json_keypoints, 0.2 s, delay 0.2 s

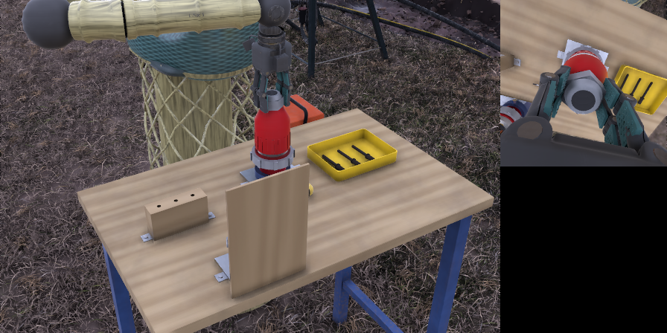R 613 -169 229, -1 1 -100, 5 100 1, 50. Base. Camera 1723 -943 913, -71 45 -54, 55 84 -2
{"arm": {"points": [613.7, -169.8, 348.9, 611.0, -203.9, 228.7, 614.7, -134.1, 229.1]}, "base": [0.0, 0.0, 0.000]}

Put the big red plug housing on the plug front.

{"arm": {"points": [613.1, -169.0, 346.9, 610.7, -198.2, 226.8, 613.9, -138.8, 227.1]}}
